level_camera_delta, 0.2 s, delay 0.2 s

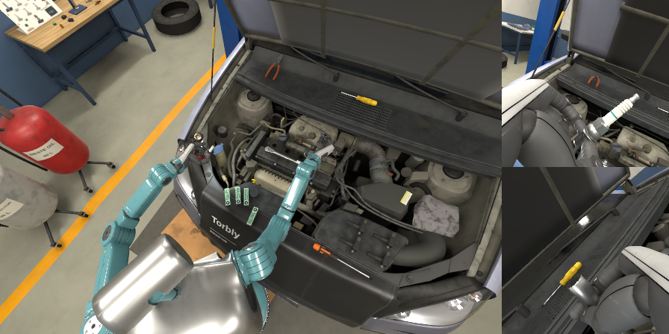R 288 954 682, 1 9 100, 100 1 -1, 0, tips 9 50 119, 19 40 119, 6 46 61. L -224 839 524, 87 47 14, 13 6 -99, 2, tips 18 -34 106, 19 -57 108, 7 -45 63. Base. Camera 2006, -6 88 48, 100 7 0

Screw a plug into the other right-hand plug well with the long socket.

R500473500500500499501t511526485i505479485m500499501 L500499499500500500498t501494497i501506497m500500500 B500500500
